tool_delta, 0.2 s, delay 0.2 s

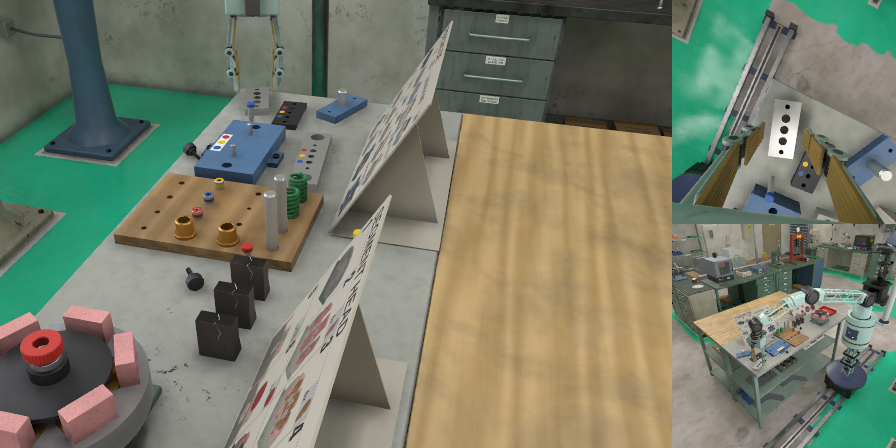R -176 603 1500, 0 100 0, 100 1 9, 76. Base. Camera 1515, 1 56 83, 100 -2 0

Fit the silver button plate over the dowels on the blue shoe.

R500501504500501500500 B500500500
